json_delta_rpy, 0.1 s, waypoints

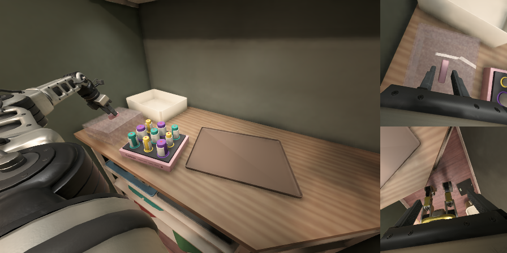R 317 -126 270, 0 0 -100, 0 -100 0, 110. L 246 794 115, 41 16 -90, 38 -93 0, 38. Base. Head 44 34. Camera 104 62 435, 60 58 -56, 70 -72 0

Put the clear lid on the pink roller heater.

{"right": {"position": {"x": -0.1, "y": 0.5, "z": 0.1}}, "left": {"position": {"x": 6.1, "y": 4.9, "z": -14.0}, "rotation": {"roll": 0.0, "pitch": -0.1, "yaw": -0.1}}, "head": {"pan": -0.5, "tilt": 0.2}}
